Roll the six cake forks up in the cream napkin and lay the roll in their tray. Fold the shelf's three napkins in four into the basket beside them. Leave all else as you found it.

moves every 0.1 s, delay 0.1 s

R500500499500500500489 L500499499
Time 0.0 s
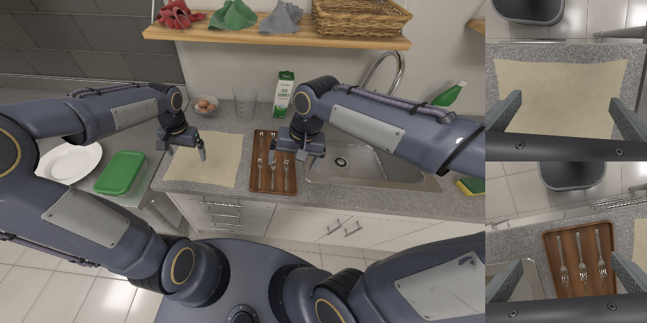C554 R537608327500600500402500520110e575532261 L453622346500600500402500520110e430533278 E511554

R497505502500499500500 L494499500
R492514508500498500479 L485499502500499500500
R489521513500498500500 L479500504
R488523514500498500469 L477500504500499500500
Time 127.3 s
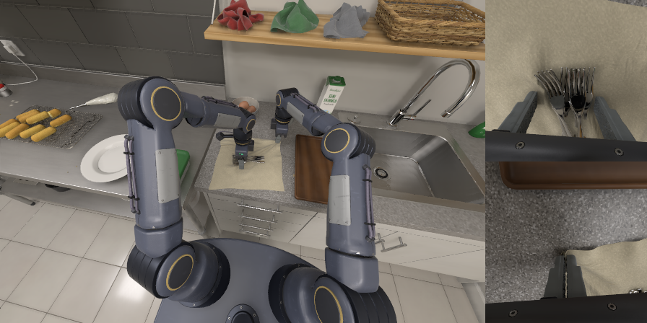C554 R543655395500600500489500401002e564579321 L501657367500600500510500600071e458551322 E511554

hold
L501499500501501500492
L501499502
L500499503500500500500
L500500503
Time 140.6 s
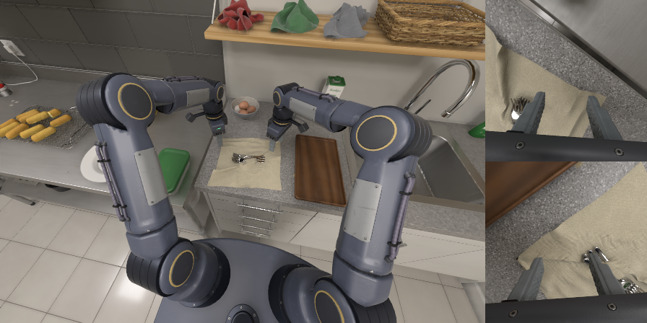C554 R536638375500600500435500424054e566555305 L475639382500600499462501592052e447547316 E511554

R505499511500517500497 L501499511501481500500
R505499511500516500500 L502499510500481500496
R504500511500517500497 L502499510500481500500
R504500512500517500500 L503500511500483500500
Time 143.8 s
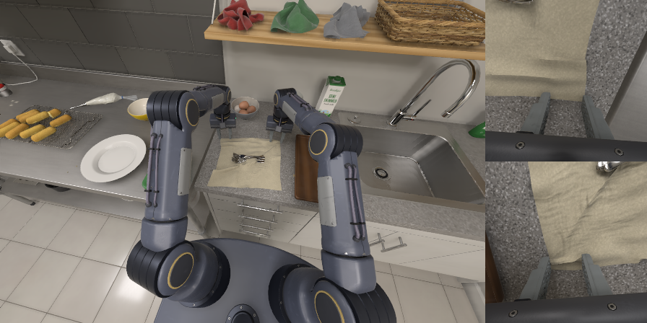C554 R541656396500600500402500518039e556577321 L480656402500600500400500498039e462563332 E511554

R500505498500500500506 L500505499500500500496
R499503498500500500506 L501502499
R498500499 L502501499
L502501499500500500506
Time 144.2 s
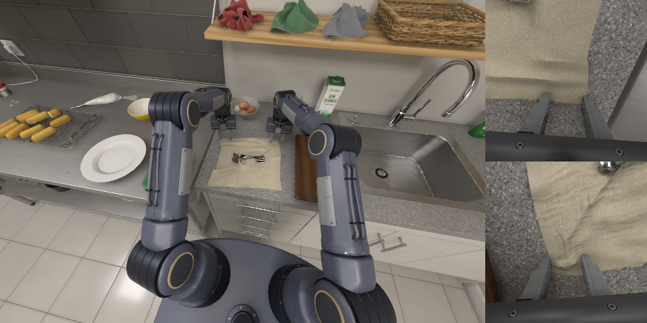C554 R541657396500600500402500518037e556578321 L480657402500600500400500498035e463564333 E511554

R498500499 L503501499500500500506
R498500499500500500496 L503501499500500500506
R497500499 L503501499500500500506
R497500499500500500496 L503501499500500500506
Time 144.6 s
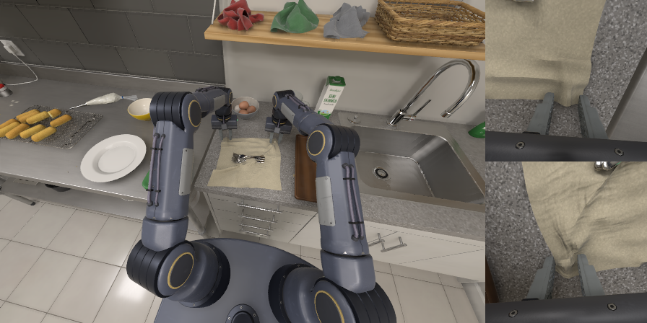C554 R540657396500600500402500518028e555578321 L481657402500600500400500498027e463564333 E511554

R497500500 L503501498500500500506
R498500500500500500496 L503501498500500500506
R497500499 L503501498500500500506
R497500499500500500496 L504501499500500500506
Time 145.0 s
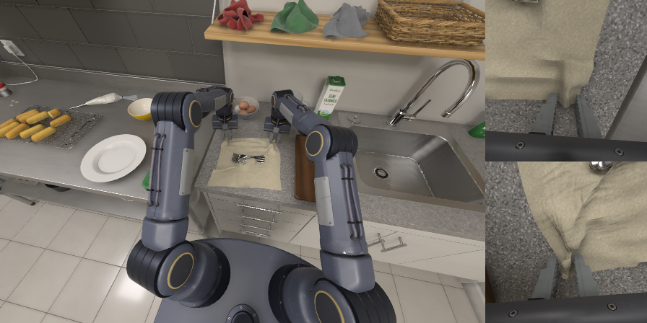C554 R539657396500600500402500518020e554579322 L482657402500600500400500498019e464564333 E511554

R497500499 L503501499500500500506
R498500499500500500496 L503501499500500500506
R497500499 L503501498500500500506
R497500499500499500497 L504501498500500500506
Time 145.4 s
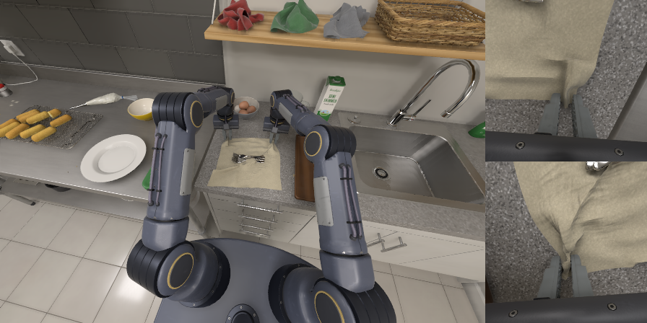C554 R538657396500600500402500518012e554579322 L483657402500600500400500498011e464565333 E511554

L503501498500500500506
R499500499500500500497 L502501498500500500506
L501501498500500500506
L500501499500500500506
